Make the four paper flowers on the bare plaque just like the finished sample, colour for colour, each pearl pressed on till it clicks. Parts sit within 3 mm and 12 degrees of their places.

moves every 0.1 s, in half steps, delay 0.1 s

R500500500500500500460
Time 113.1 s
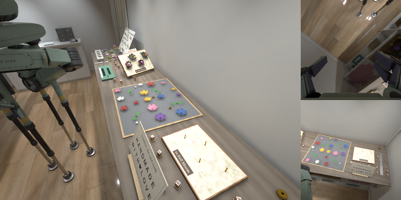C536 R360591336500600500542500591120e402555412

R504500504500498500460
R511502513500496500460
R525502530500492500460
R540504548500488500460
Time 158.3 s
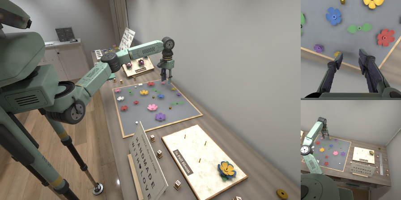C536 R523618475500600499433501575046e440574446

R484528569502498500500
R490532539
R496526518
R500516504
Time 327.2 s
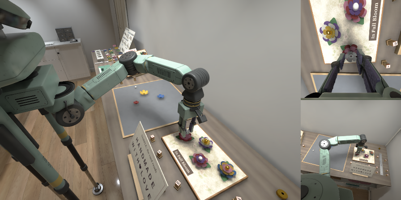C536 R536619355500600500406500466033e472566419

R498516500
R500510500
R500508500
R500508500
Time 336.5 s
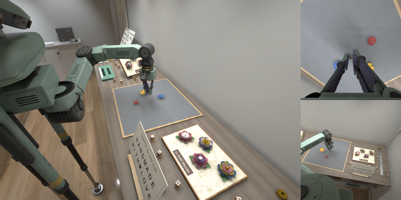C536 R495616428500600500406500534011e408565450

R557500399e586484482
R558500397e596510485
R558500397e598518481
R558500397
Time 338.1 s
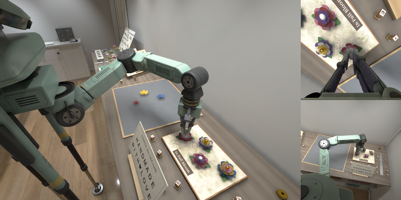C536 R535619355500600500406500534011e471563419

hold
hold
hold
R500508500
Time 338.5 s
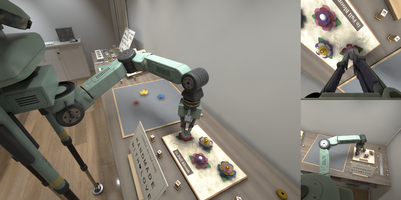C536 R535619355500600500406500534011e471563419

R498514498
R498516498
R500510500
R500508500
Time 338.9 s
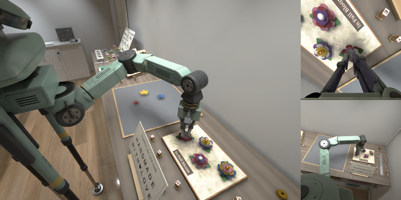C536 R535622355500600500406500534011e471564419

R500510500
R500516500
R500520500
R500520500
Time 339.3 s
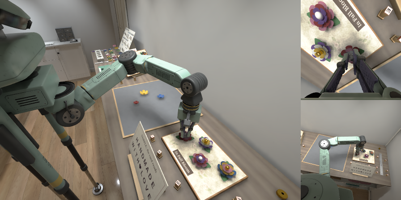C536 R535623355500600500406500534011e472565419

R500526500
R500528500
hold
hold
R502512502
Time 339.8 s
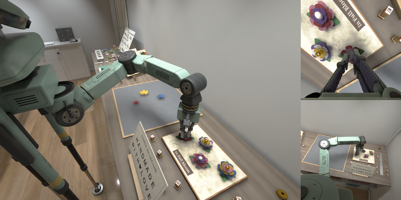C536 R535624355501600500406501534011e472565420

R502500502
R500496500
hold
hold
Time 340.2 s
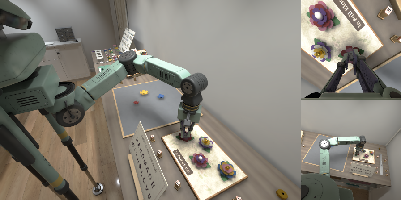C536 R535624355500600500406500534011e472565420

R500496500500500500511
hold
hold
hold
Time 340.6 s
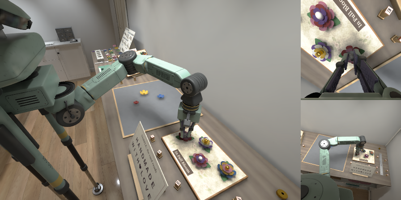C536 R535623355501600500406501534018e472565420

hold
hold
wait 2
R500492500
R500480500500500500540
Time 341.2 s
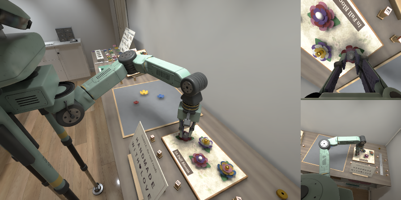C536 R535623355500600500406500534022e472565420

R500460500500500500540
R500444498500500500540
R495426488500500500540
R488414475500500500540e508482481
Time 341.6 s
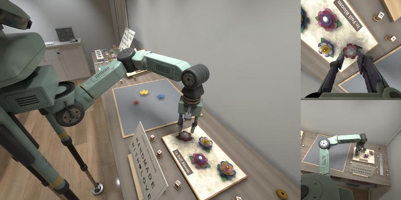C536 R535614355500600500406500534042e471561418

R483410466500500502540e510482475
R481416462500500502540e509474469
R483430462500500500540
R485444468500500500540
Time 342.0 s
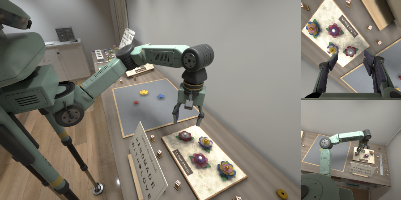C536 R532596348500600499406500534077e472556414

R490462479500500500538
R495476488
R497490494
hold
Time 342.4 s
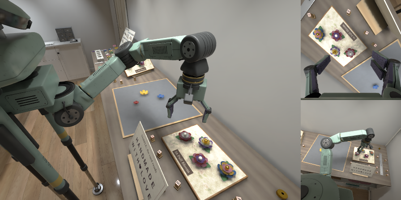C536 R530589344500600500406500534112e472552410

R500500500
hold
hold
hold
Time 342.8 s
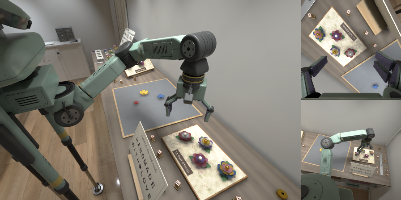C536 R530589344500600500406500534120e472552409

hold
hold
hold
hold
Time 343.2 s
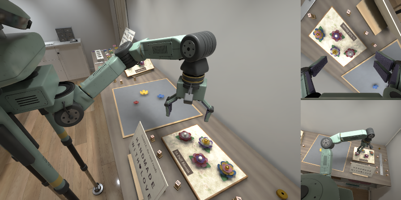C536 R530589344500600500406500534120e472552409

done
